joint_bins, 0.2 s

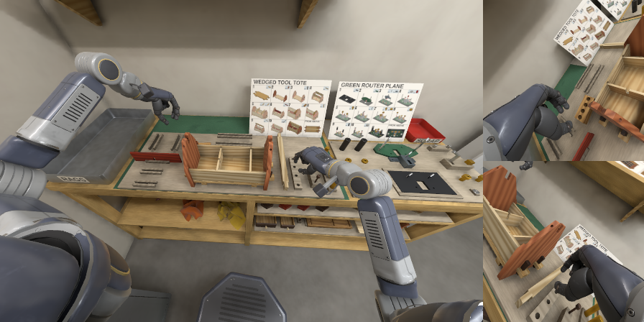R joints 61 32 -65 112 48 -60 -15, 523 -140 158, 38 22 -90, 74 51 44, 11, tips 15 29 124, 15 66 125, 7 43 74, -10 40 66, -21 39 59. L joints 63 88 -67 78 87 -74 -9, 576 350 276, 4 1 -100, -93 37 -3, 23, tips 15 -28 124, 24 -66 125, 6 -66 125, -10 -40 66, -22 -39 60. Torso joints 624. Base. Head 9 49. Camera 111 13 622, 65 10 -75, 15 -99 0

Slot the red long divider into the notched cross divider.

128 129 128 128 128 128 129 30 128 128 128 128 128 128 128 128 128 128 128 128 128 128 128 137 124 121 127 115 140 146 60 128 128 128 128 128 128 128 128 128 128 128 128 128 128 128 127 128 128 128 128 128
